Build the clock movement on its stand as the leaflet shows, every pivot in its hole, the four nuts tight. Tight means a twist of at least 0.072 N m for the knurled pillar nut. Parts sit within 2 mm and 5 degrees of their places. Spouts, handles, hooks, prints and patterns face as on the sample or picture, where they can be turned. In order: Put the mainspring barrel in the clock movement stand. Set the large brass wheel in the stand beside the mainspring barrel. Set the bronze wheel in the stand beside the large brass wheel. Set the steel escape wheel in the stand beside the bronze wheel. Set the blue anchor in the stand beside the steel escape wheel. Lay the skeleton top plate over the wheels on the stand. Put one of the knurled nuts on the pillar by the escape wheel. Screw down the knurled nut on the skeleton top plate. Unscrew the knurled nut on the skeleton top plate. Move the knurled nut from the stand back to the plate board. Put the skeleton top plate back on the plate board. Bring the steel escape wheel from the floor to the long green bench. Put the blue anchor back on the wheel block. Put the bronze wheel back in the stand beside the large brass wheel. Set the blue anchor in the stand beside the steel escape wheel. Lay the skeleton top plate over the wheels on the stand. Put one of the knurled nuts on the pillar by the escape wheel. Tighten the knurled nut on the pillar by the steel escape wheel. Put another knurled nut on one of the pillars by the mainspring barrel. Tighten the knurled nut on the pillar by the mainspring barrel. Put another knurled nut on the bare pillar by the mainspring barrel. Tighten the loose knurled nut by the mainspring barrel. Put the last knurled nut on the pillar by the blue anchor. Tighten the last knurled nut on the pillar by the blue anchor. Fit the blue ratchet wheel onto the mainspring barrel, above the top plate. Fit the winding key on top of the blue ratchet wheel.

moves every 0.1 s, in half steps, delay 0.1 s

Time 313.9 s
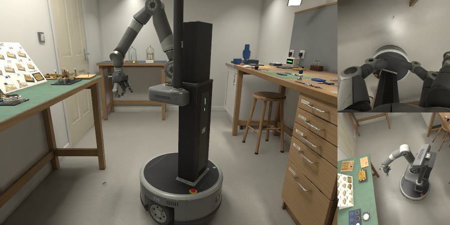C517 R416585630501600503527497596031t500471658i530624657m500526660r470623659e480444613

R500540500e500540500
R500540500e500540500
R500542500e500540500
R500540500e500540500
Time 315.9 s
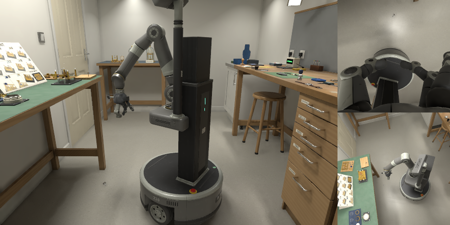C517 R416620630501600503527497596031t500471658i530624657m500526660r470623659e482478613

hold
R500504500
R500512500e501512499
R500520500e504522499
R500524500e503526500
R500528500e500528500
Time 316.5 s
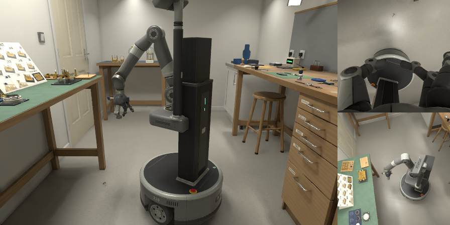C517 R416623630501600503527497596031t500471658i530624657m500526660r470623659e482482613

R500536500e500536500
R500542500e500542500
R500546500e497544500
R500552500e493544501
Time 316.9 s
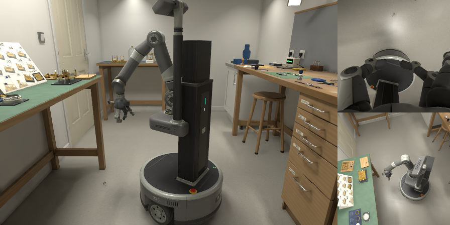C517 R416632630501600503527497596031t500471658i530624657m500526660r470623659e481491613

R500548500e496542501
R500544500e499542501
R500540500e501540499
R500540500e501540499
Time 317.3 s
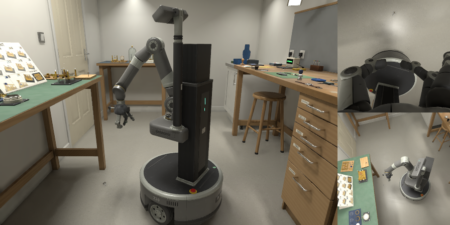C517 R416642630501600503527497596031t500471658i530624657m500526660r470623659e480501613

R500540500e500540500
R500542500e500540500
R500542500e500542500
R500540500e503542500
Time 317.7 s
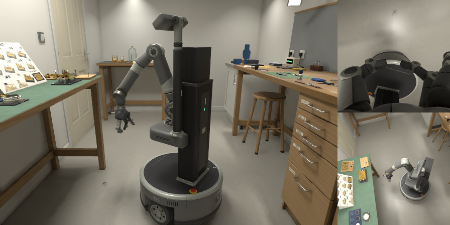C517 R416651630501600503527497596031t500471658i530624657m500526660r470623659e480510613

R500540500e503542500
R500542500e500542500
R500542500e500542500
R500542500e500542500
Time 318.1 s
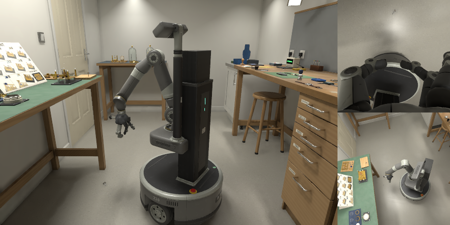C517 R416661630501600503527497596031t500471658i530624657m500526660r470623659e480519613

R500542500e500542500
R500544500e500542500
R500542500e500542500
R500538500e501540499
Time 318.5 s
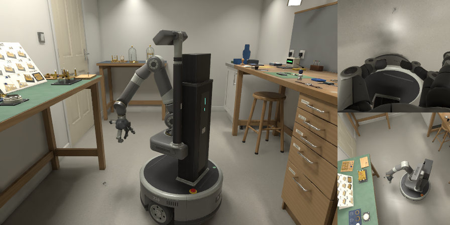C517 R416670630501600503527497596031t500471658i530624657m500526660r470623659e480529613

R500540500e500540500
R500542500e500540500
R500540500e501540499
R500540500e500540500
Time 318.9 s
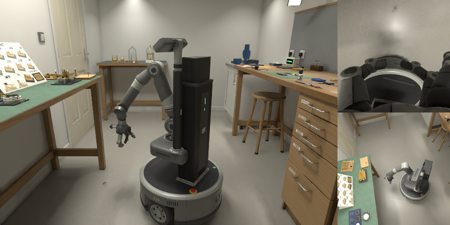C517 R416679630501600503527497596031t500471658i530624657m500526660r470623659e480538613

R500540500e500540500
R500542500e500540500
R500538500e503540500
R500540500e503540500
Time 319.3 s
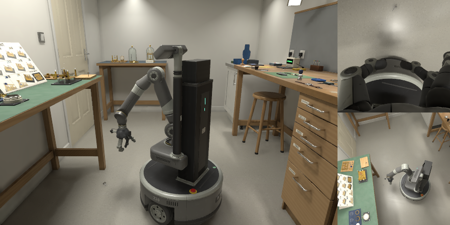C517 R416688630501600503527497596031t500471658i530624657m500526660r470623659e480547613

R500540500e500540500
R500540500e500540500
R500538500e501540499
R500542500e500540500
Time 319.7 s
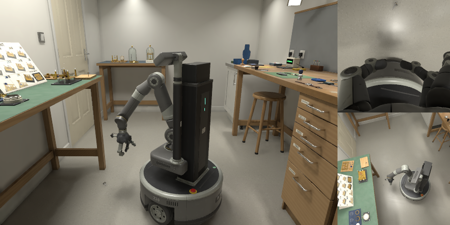C517 R416697630501600503527497596031t500471658i530624657m500526660r470623659e480556613

R500542500e499540501
R500540500e500540500
R500540500e501540499
R500540500e501540499
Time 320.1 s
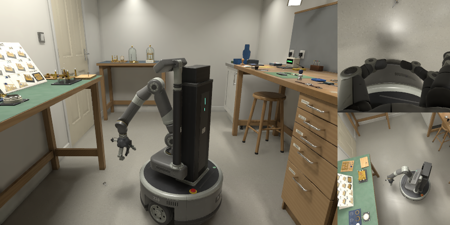C517 R416706630501600503527497596031t500471658i530624657m500526660r470623659e480565613

R500538500e503540500
R500538500e503540500
R500534500e504540499
R500530500e509538497
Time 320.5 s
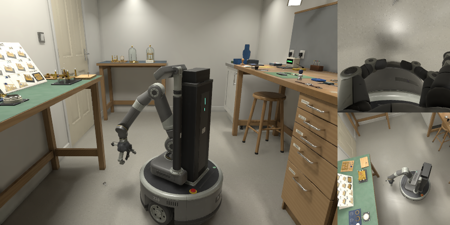C517 R416715630501600503527497596031t500471658i530624657m500526660r470623659e481574613

R500522500e507528499
R500516500e501518501
R500510500e499508501
hold
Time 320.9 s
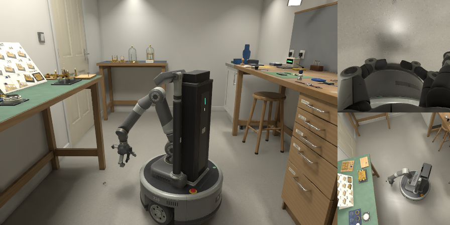C517 R416719630501600503527497596031t500471658i530624657m500526660r470623659e482578613

hold
R499504501500496500500m500501500
R486510505500480500500t500498500m500502500
R473516509500462500500m500502500
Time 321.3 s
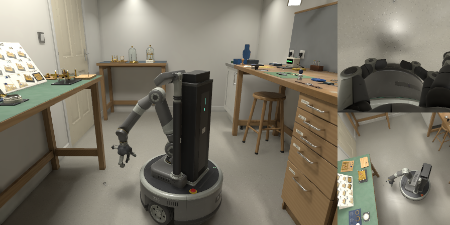C517 R415720630500600503523497597032t500471658i530624657m500527660r470623659e480579614

R460524513500444500500
R449530516500430500500
R445532520500424500500
R445532520501424501500
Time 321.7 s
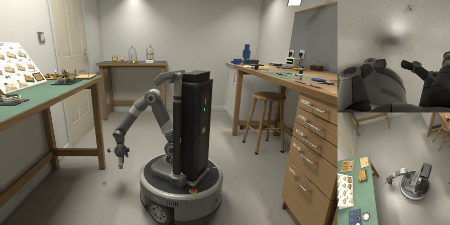C517 R406726633500600503477497597035t500470658i530624657m500528660r470623659e470584619

R446532519501424501500
R446530519500424500500
R445530520499424501500
R446530519500426503500
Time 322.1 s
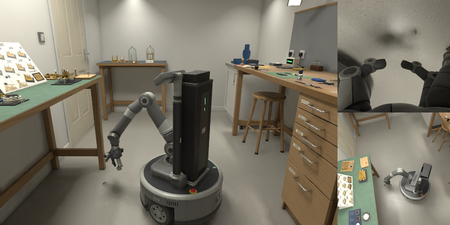C517 R393732637498600502427497568035t500469658i530624657m500528660r470623659e460591628

R450530518501430501500
R453528515501434501500
R459528515501440501500
R463526514500446500500
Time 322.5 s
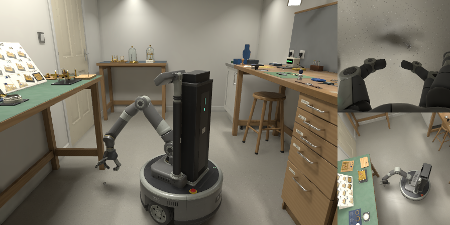C517 R382739641497600501402497521035t500469658i530624657m500528660r470623659e452600637

R466528514499448501500
R467530512500448503500
R470534509501448501500
R472536508501448501500
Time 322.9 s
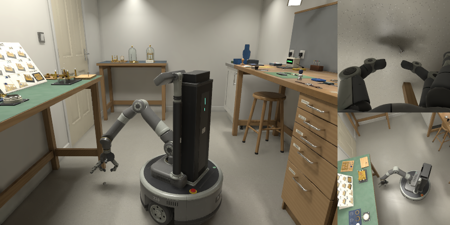C517 R375746644497600499402497480035t500469658i530624657m500528660r470623659e447608644

R474538508500448500500
R477538508500450500500
R480540505500462503500
R483540508500476503500
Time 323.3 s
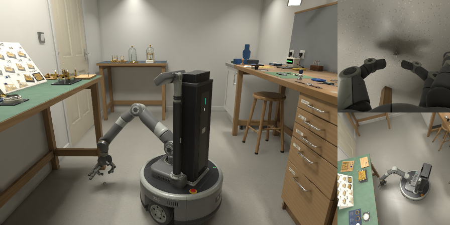C517 R369754645498600498417497444035t500469658i530624657m500528660r470623659e442618649

R484536507500488500500
R489530503
R493518501
hold
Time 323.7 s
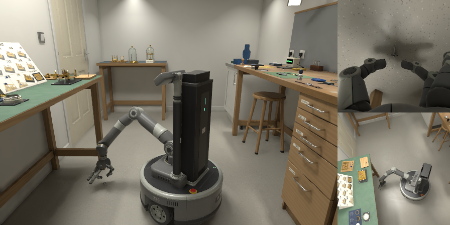C517 R366762646498600498422497438035t500469658i530624657m500528660r470623659e438624651

hold
hold
R497514500501502501500
R494530503500504500500
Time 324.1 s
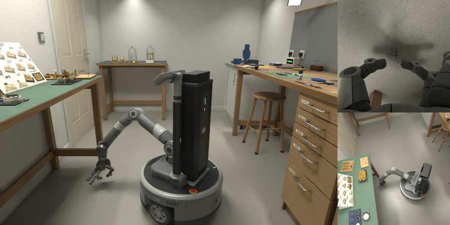C517 R366763646497600498421497439035t500469658i530624657m500528660r470623659e438624650

R496544501500504500500e484536510
R499550501500504500500e484538510
R499544501
R499532501
